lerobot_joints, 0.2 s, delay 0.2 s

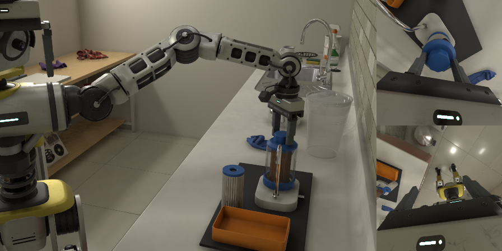R joints 153 -7 -111 52 155 -109 59, 337 53 477, 0 0 -100, 0 -100 0, 110. L joints 13 120 -55 57 -43 78 33, 179 732 196, 0 0 -100, -100 0 0, 61. Torso joints 462. Base. Camera 1099 90 647, -87 33 -36, 36 93 0
{"right_j1.pos": 152.5, "right_j2.pos": -6.6, "right_j3.pos": -110.9, "right_j4.pos": 52.4, "right_j5.pos": 155.3, "right_j6.pos": -109.3, "right_j7.pos": 58.6, "right_grip.pos": 100, "left_j1.pos": 12.6, "left_j2.pos": 119.9, "left_j3.pos": -54.6, "left_j4.pos": 56.8, "left_j5.pos": -42.8, "left_j6.pos": 78.3, "left_j7.pos": 33.5, "left_grip.pos": 56, "t1.pos": 462.4, "forward.pos": 0.0, "left.pos": 0.0, "turn_left.pos": 0.0}

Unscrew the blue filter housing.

{"right_j1.pos": 152.6, "right_j2.pos": -6.6, "right_j3.pos": -110.9, "right_j4.pos": 52.4, "right_j5.pos": 155.3, "right_j6.pos": -109.3, "right_j7.pos": 58.6, "right_grip.pos": 100, "left_j1.pos": 19.8, "left_j2.pos": 117.4, "left_j3.pos": -52.7, "left_j4.pos": 56.9, "left_j5.pos": -51.7, "left_j6.pos": 81.6, "left_j7.pos": -14.3, "left_grip.pos": 56, "t1.pos": 462.4, "forward.pos": 0.0, "left.pos": 0.0, "turn_left.pos": 0.0}
